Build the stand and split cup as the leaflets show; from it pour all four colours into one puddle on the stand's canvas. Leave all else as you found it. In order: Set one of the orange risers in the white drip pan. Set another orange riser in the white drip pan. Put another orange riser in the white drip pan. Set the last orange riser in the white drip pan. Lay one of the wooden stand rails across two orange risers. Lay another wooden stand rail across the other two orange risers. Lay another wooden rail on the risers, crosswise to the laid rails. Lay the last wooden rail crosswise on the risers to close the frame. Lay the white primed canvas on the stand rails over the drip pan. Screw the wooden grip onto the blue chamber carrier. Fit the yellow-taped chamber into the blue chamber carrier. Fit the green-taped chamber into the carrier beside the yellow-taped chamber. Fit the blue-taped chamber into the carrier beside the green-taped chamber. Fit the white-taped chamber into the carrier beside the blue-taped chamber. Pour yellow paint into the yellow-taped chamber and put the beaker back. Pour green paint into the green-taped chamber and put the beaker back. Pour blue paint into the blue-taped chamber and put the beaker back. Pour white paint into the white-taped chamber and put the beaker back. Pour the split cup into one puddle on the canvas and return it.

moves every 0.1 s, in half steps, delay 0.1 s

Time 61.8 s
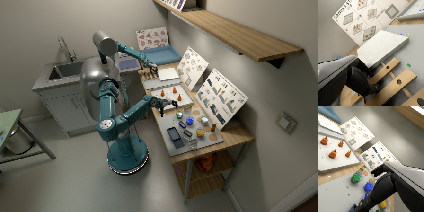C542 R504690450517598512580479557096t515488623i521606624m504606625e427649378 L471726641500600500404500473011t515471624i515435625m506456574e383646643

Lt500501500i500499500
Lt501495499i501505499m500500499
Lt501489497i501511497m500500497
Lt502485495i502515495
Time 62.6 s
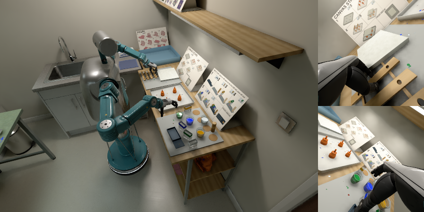C542 R504690450517598512580479557096t515488623i521606624m504606625e427649378 L471726641500600500404500473007t515469624i515437625m506456569e383646643

Lm500500497
hold
L500488500m500500497
L500468500
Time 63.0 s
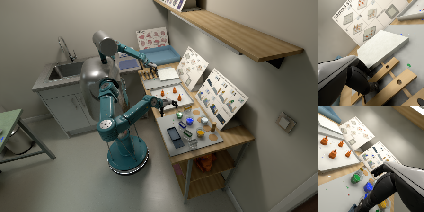C542 R504690450517598512580479557096t515488623i521606624m504606625e427650378 L471725641500600500404500473007t515468624i515437625m506456566e382646643

L500442500t501486496m500500497
L500418498
L512420480
L528444453m500499499
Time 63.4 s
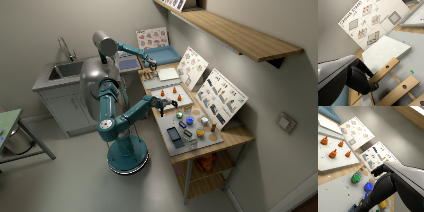C542 R504690450517598512580479557096t515488623i521606624m504606625e428649378 L472711640500600500404500473007t515468624i515437625m506456563e379644643

L542472425
L552490409e575482495
L556498399500498500500e588482490
L556500397e598482481
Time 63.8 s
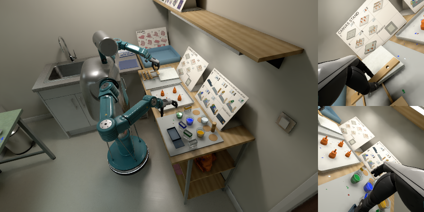C542 R504690450517598512580479557096t515488623i521606624m504606625e428649378 L482707622500600500404500472007t515468624i515437625m506455563e393641642

L556502399
L557500400500500500500
L556500399
L556500399e598492451
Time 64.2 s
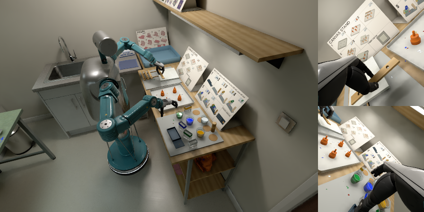C542 R504690450517598512580479557096t515488623i521606624m504606625e428649378 L493707601499600500404499472007t515468624i515437625m506455563e413639636

L556500399
L557498400
L556500399500498500500
L556500399e584502421
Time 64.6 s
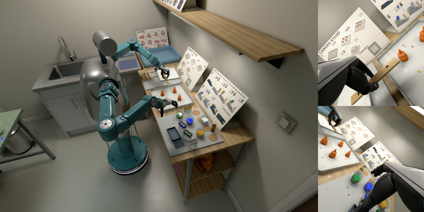C542 R504690450517598512580479557096t515488623i521606624m504606625e428649378 L505707580499600500404499471007t515468624i515437625m506455563e432639623

L556500399e574502419
L556498399e567502414
L556498399e562508407
L556500399e555512403
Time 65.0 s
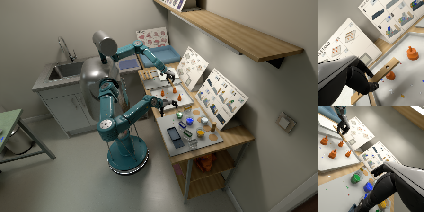C542 R504690450517598512580479557096t515488623i521606624m504606625e428649378 L517707559499600500404499471007t515468624i515437625m506455563e446639605

L552502407e544514407
L545502419498498498500
L530508445
L513520474
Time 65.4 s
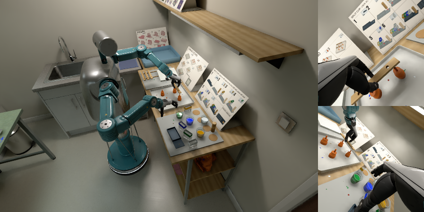C542 R504690450517598512580479557096t515488623i521606624m504606625e428649378 L526708542499600500405499470007t515468624i515437625m506455563e454643588

L506520493
hold
hold
hold
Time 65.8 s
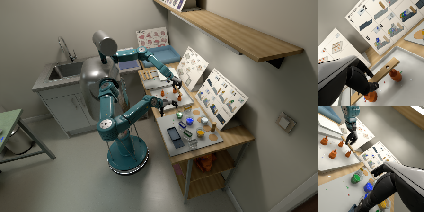C542 R504690450517598512580479557096t515488623i521606624m504606625e428649378 L526711541500600500405500470007t515468624i515437625m506455563e454645586

hold
hold
L500500502
L500500502
hold
hold
Li503515495m499503500
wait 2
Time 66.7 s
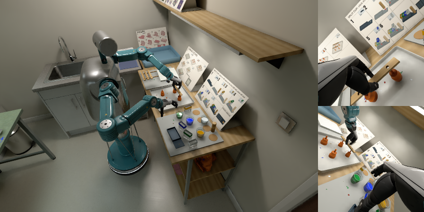C542 R504690450517598512580479557096t515488623i521606624m504606625e427649378 L526711541500600500405500470006t515468624i516437625m506457563e454645587

Lm500502501
hold
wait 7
L500502500502500500500
L500506500502498498500
